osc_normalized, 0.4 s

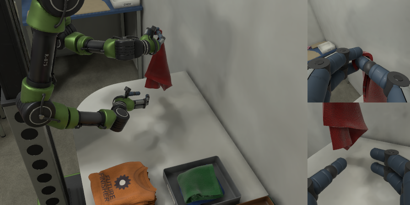R 364 -8 194, 82 51 -25, 53 -85 0, 33, tips 0 -26 146, 12 25 146, -12 24 146. L 472 106 437, 55 83 -5, 79 -54 -30, 0, tips 0 2 145, 12 -3 146, -12 -5 146. Base. Camera 62 -1128 1152, 23 72 -65, 95 -30 0

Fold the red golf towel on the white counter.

[0.020, 0.073, -0.016, -0.054, 0.100, -0.107, 0.47, 0.000, 0.000, 0.000, 0.000, 0.000, 0.000, 0.000, 0.000, 0.000, 0.012, 0.000, -0.003, 0.045, 0.074, 0.236, 1.00, 0.000, 0.000, 0.000, 0.000, 0.000, 0.000, 0.000, 0.000, 0.000, 0.000, 0.000, 0.000]
